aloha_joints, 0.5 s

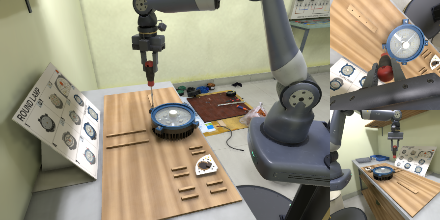R joints 8 34 60 0 86 -87, 569 -65 252, -1 1 -100, -98 19 1, 31. Torso joints 501. Camera 384 696 545, 15 -84 -52, -99 -16 -2
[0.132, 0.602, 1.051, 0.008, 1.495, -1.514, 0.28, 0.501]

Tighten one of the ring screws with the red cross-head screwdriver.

[0.131, 0.600, 1.076, 0.003, 1.467, -1.810, 0.20, 0.501]
